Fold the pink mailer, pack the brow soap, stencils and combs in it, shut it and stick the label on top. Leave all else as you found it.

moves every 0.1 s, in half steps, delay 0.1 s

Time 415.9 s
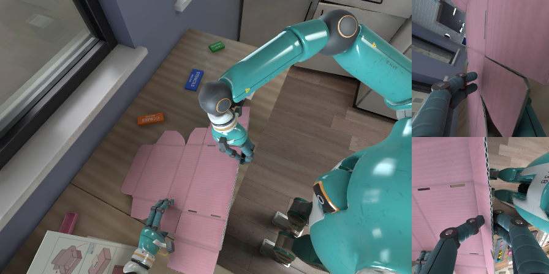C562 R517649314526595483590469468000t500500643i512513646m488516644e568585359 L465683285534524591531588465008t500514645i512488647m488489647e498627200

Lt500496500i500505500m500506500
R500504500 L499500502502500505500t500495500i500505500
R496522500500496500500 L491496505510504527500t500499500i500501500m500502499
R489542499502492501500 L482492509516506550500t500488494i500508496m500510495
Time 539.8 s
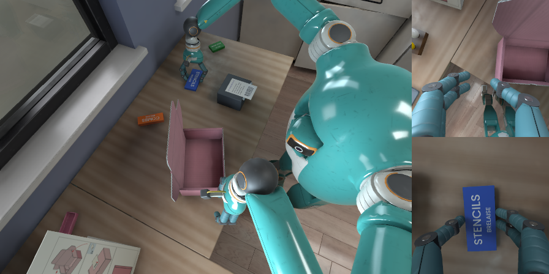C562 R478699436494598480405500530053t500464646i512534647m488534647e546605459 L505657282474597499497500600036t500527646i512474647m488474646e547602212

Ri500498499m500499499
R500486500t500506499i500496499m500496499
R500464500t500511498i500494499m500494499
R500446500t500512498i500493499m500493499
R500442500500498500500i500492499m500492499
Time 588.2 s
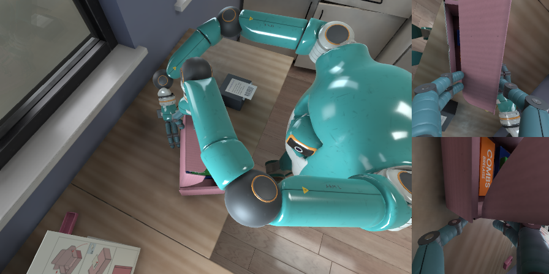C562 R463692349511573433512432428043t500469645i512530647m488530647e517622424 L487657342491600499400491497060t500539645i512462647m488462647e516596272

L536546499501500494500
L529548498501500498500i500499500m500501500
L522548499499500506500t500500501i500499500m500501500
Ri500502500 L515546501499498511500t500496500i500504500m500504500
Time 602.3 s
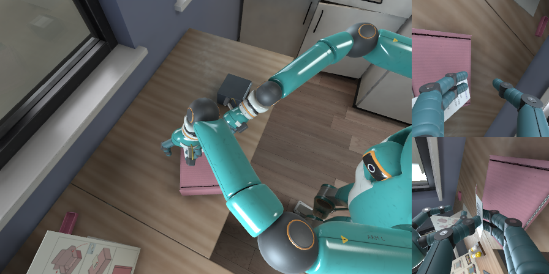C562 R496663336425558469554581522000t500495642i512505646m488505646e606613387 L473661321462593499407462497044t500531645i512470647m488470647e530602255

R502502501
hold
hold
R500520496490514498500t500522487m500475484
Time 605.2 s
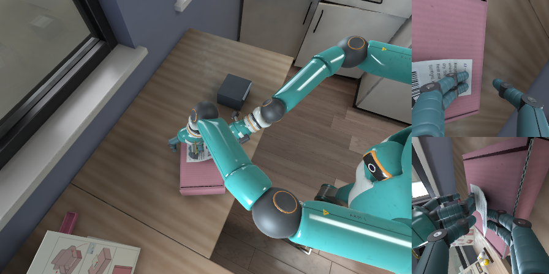C562 R499676334420554475556583502017t500483645i512518646m488518647e607626389 L474680333463593499407463496042t500531645i512471646m488471646e530613269

hold
Ri500498500 Li500493501m500494501
Ri500496500
Li500492502
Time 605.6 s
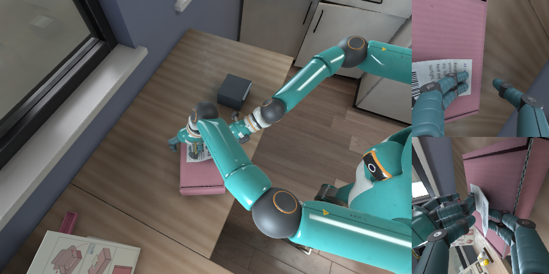C562 R499676334420554475556583502019t500483645i512520646m488518647e607626389 L474680333463593499407463496043t500531645i512471646m488471646e530613269

Ri500497500m500499499
R502500501 Li500492502m500494502
R512500503
R526502506m500498500
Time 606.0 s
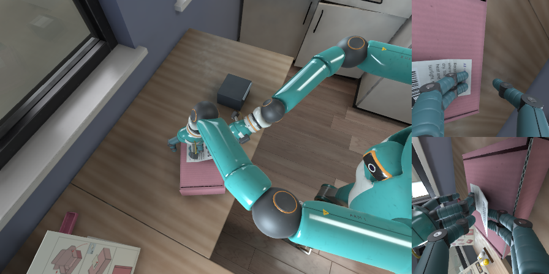C562 R500676334420554475556583502017t500483645i512517646m488518647e607626390 L474680333463593499407463496043t500531645i512470647m488470647e530613269

R535500505
R537500502 Lm500497501
R539500503e519498526 Li500497501
R540502503m500499498 Li500498501m500499500
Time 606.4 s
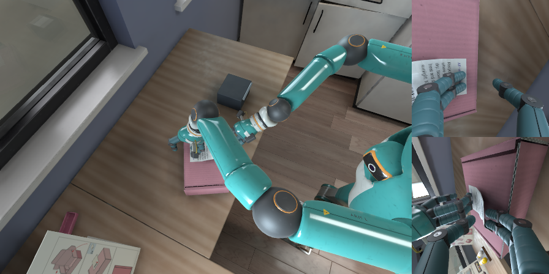C562 R506677336420554475555583502017t500483645i512517646m488516648e611628395 L474680334464593499407464496047t500531645i512466647m488466647e530613269

R536502508m500500499 Li500499501m500500501
R528504506m500501500 Li500499501m500501500
R514502504 Li500499501
Li500499501
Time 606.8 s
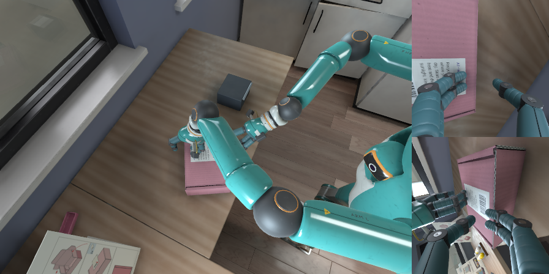C562 R513677336420554475556583502016t500483645i512517646m488515646e615629399 L474680334463593499407463496046t500531645i512468647m488468647e530613269

R497502501 Li500499501
Li500500501m500501500
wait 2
Li500500501
R496502500 Li500500501
hold
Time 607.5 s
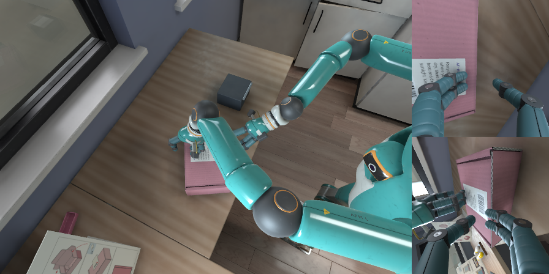C562 R513677337420554475556583502016t500483645i512517646m488516646e615629400 L474680334463593499407463496044t500531645i512469646m488470647e530613269

Li500500501
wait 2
R516484532t500491500i500509500m500509500 L498492495499498502500
R530466563503498499500t500486500i500513500m500514500e540454547 L509476495499496502500
R525452578507492494500e539410540 L539476503
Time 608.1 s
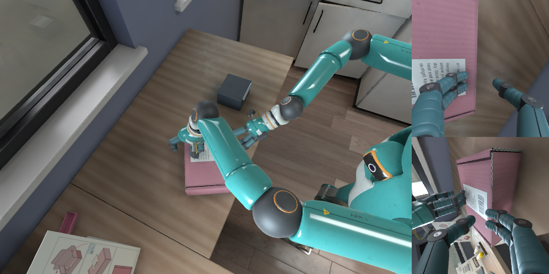C562 R515675341420554475556583502024t500479645i512520646m488519647e619625405 L474679333463593498407463495044t500531645i512470647m488470647e530611268

R516452574512486488500 L564494506
R505452571515486487500e521386499 L548514501i500501499
R498456565514488489500e518428500 L521526499
R497458567512486488500e520470509 L503528499
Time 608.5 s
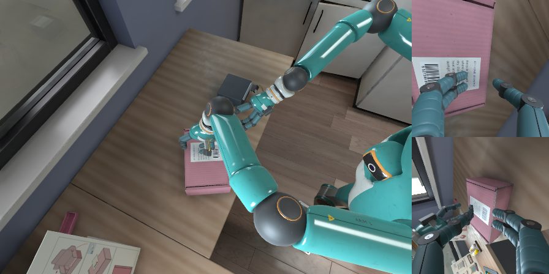C562 R519664356426562473561578515043t500469645i512529646m488530647e625604407 L484678333462593498408462495044t500531645i512470647m488469647e530610265

R499456572515484487500 L501518503
R502456558514484489500 L501508503
R503482528 L500510500m500499500
L500500500i500498500m500498500
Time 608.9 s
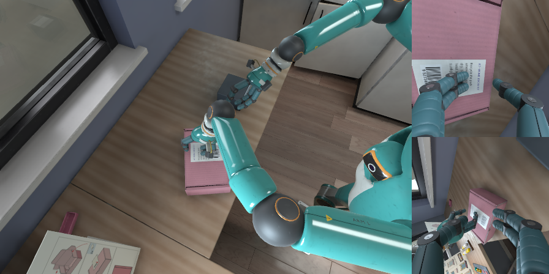C562 R519655370435570472565571528044t500469645i512530646m488530646e628603409 L484681334462593498408462495042t500531645i512472646m488472646e530610265

L503482499i500497501
L513470501m500497501
L531480504m500499500
L539506503i500501500
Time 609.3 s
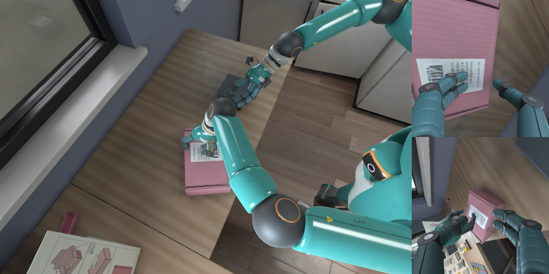C562 R519655370435571472565571528044t500469645i512530646m488530646e628603409 L486677334463593498407462494044t500531645i512469647m488470647e530608264

L526524501i500501500e500500500
L511528501
L502518501
R500500500 L500510500
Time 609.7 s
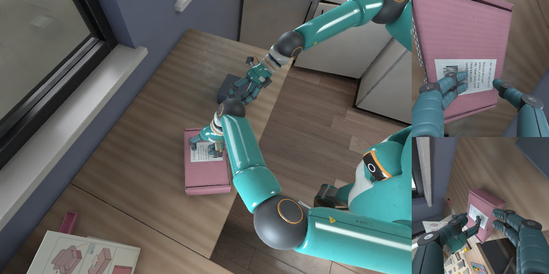C562 R519655370435571472565571528044t500469645i512530646m488530646e628603409 L491681334462593498407462495043t500531645i512470646m488470646e530608264

L500510500i500499500
L500500500
L502480501m500499501
L513470501
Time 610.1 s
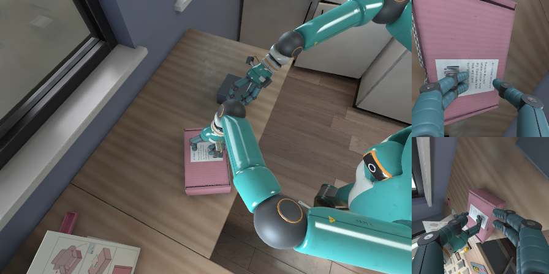C562 R519656370435571472565571528044t500469645i512530646m488530646e627603409 L492680334463593498407463495043t500531645i512471646m488470646e530608264

L532482502
L539504503
L526522501
L509528500
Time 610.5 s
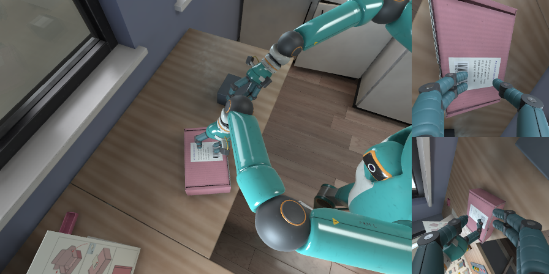C562 R519655370435571472565571528044t500469645i512530646m488530646e628603409 L498678334462593498407462495044t500531645i512470646m488470647e530607263

L502520501
L499508502
L500508500
L500510500m500499500
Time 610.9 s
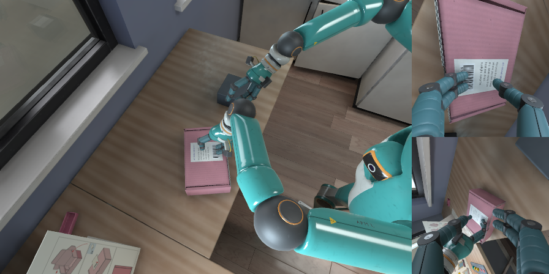C562 R519655370435571472565571528044t500469645i512530646m488530646e628603409 L498681334463593498407463495043t500531645i512471646m488471646e530608264

Li500499501
Li500498501
Lm500497501
Li500497501
Li500496502m500496501
hold
R500498500 Lm500495501
Li500495502
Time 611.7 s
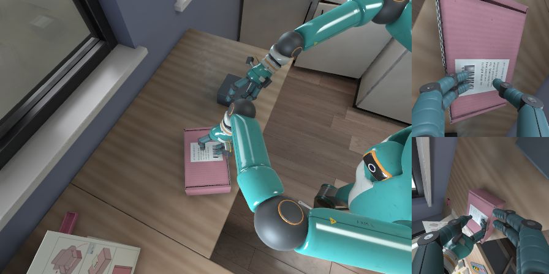C562 R519655370435571472565571528044t500469645i512530646m488530646e628603409 L499681334463593498407463495042t500531645i512472646m488472646e530608264

Lm500495501
Lm500495501
Li500494501m500495501
L498504499
L499472497m500494501
L503432493i500494501
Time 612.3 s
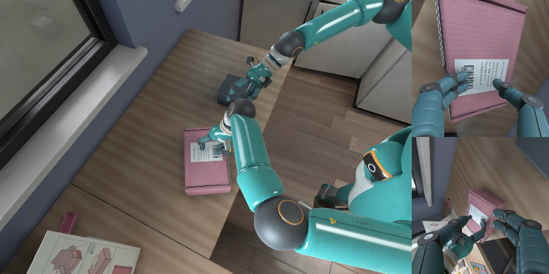C562 R519656370435571472565571528044t500469645i512530646m488530646e628603409 L498679334463593497407463495046t500531645i512468647m488468647e530607263

L512418470i500500501m500500501
L522432439i500503499m500503499
L526450421i500504499m500504499e509460420
L526454417
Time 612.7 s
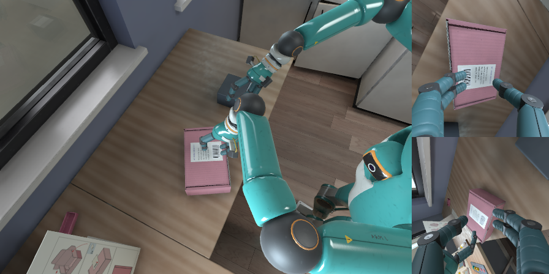C562 R519655370435571472565571528044t500469645i512530646m488530646e628603409 L502664323463593498407462495045t500531645i512469647m488469647e531598251

L526458415
L527462420
L516474448
L505492480
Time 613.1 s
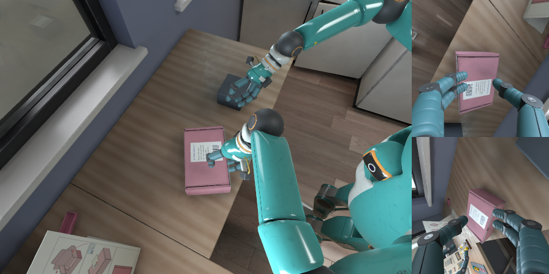C562 R519655369435571472565571528044t500469645i512530646m488530646e628603409 L507656308462593498407462494044t500531645i512470646m488469646e534593234

hold
L499502502
hold
hold
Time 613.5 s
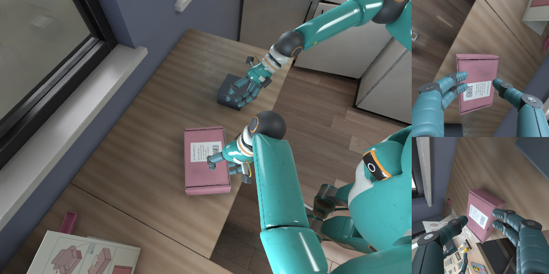C562 R519655370435571472565571528044t500469645i512530646m488530646e628603409 L507656307463593498407463494044t500531645i512470646m488470646e534593234

hold
hold
hold
hold
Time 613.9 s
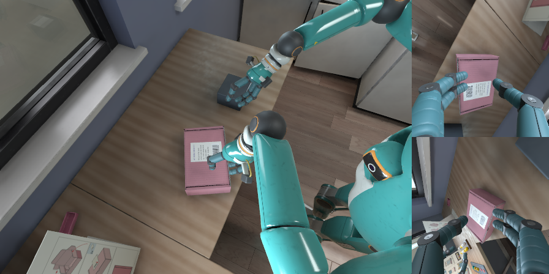C562 R519655370435571472565571528044t500469645i512530646m488530646e628603409 L507656307463593498407463494044t500531645i512470646m488470646e534593234

hold
hold
hold
hold
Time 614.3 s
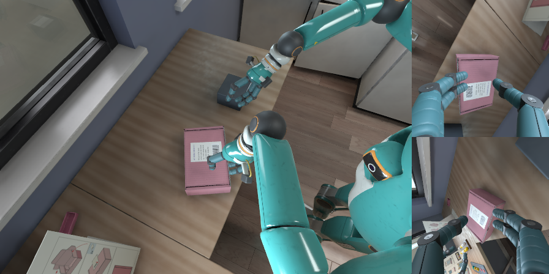C562 R519655370435571472565571528044t500469645i512530646m488530646e628603409 L507656307463593498407463494044t500531645i512470646m488470646e534593234

done
